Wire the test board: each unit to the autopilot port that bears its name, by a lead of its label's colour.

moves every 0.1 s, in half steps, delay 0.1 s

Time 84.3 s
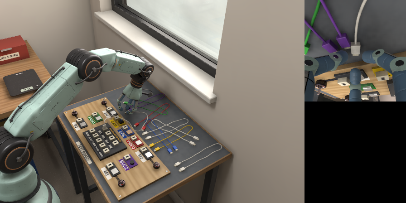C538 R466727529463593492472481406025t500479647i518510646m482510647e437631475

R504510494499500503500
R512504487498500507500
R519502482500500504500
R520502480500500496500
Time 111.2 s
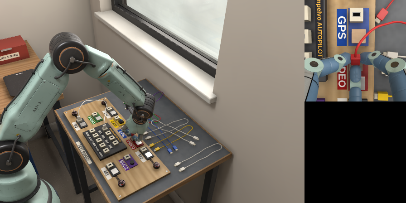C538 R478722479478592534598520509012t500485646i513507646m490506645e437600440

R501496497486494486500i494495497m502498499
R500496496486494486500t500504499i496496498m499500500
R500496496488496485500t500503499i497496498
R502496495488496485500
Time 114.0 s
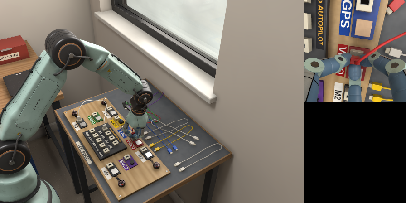C538 R479722478486599508597512519004t500487646i510508645m496501641e433600445

R493514498512500481500i488485492m506499497
R496514500507500489500
R501514502496500506500
R501514502487500518500i489484491
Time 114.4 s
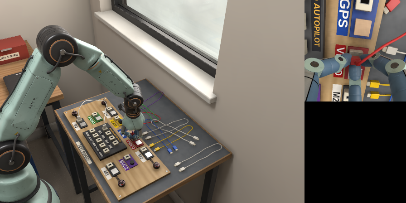C538 R479723478495599514598502519004t500487646i511508645m497502641e430596443

R501514502
R498514501498500501500
R496512500501500497500
hold
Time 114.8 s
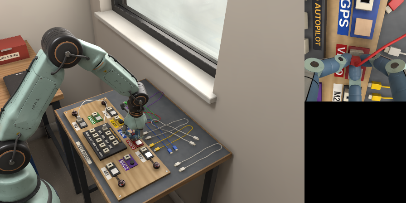C538 R479723478492599511598506519004t500487646i510508645m497501641e431598444

Ri490482491
hold
Rt500510495i490490494m505499498
R498508501t500503498i497495498m502500499
R496504501t500499500i501500500m499500500
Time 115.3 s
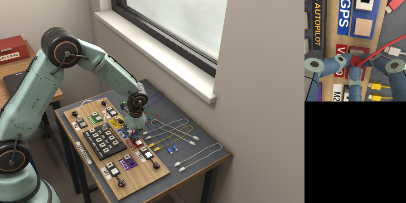C538 R479723478492599511598506519004t500487646i510509645m497502641e431598444

R496504501500500500500t500497500i503501500m497501500
R498500501m498501500
R498496501
R498492501
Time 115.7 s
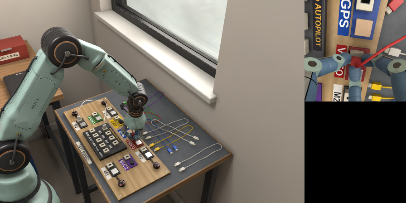C538 R479723478492599511598506519010t500484646i513511645m494503641e431597444

R500484500
R500472500i500499500
R501462497
R502456495500502500500i500499500m497502501
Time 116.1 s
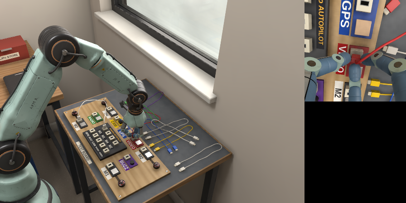C538 R479719478492599511598506519011t500484646i513510645m494503641e429596443

R506456500497512499500t500499501i501499501m494504504
R507462506492524496500t500498501i502499501m493505504
R509472514490540495500m494504504
R513482518487552494500m496503502
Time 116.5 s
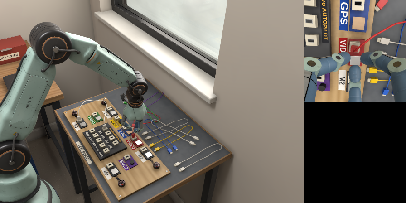C538 R480710478494599510599505510016t500483646i515509646m489506644e424592441

R519492521485556495500i501500500m497502501
R520498525488558496500
R520504525493558498500
R521508522498558501500
